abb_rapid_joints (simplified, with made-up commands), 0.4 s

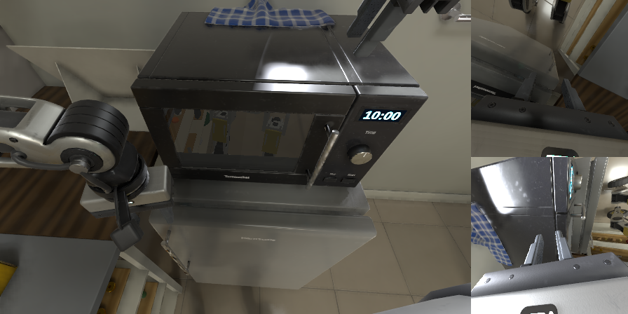R joints 137 60 -104 118 106 -92 -29, 396 -241 396, 34 0 -94, -94 8 -34, 26. L joints 96 38 -106 131 -95 77 -87, 301 108 147, 0 0 -100, 0 100 0, 50. Torso joints 466. Base. Head -10 50. Camera 117 -14 514, 63 -11 -77, -17 -98 0
T_ROB_R: MoveAbsJ [136.9,60.3,-103.8,118.3,106.0,-92.1,-28.5], v10, fine, tool0;
T_ROB_R: g_MoveTo 25.5;
T_ROB_L: MoveAbsJ [96.1,37.9,-106.2,131.3,-94.6,77.5,-86.9], v10, fine, tool0;
T_ROB_L: g_MoveTo 50.3;
Set_torso [465.7];
Set_base [0.0,0.0,0.0];
Set_head [-10.1,50.1];

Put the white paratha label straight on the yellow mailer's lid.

T_ROB_R: MoveAbsJ [136.8,59.9,-103.9,117.9,106.0,-92.0,-28.5], v20, fine, tool0;
T_ROB_L: MoveAbsJ [96.0,38.2,-106.4,131.3,-94.8,77.4,-87.0], v20, fine, tool0;
Set_base [9.5,0.1,-0.3];
Set_head [-10.1,50.0];
